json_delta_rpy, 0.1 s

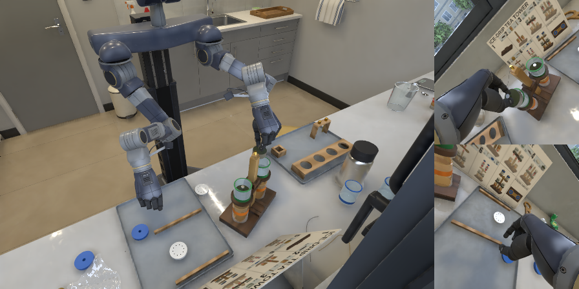R 544 -279 119, 0 0 -100, 99 -12 0, 8, tips 15 30 124, 16 63 126, 7 43 74, -10 40 66, -22 39 60. L 622 88 269, -1 0 -100, -99 16 1, 0, tips 15 -36 125, 16 -58 126, 6 -45 63, -10 -42 56, -22 -42 51. Base. Camera 1078 -365 800, -65 40 -64, 53 85 -1

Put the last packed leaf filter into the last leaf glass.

{"left": {"position": {"x": 2.4, "y": 0.0, "z": -0.7}}}
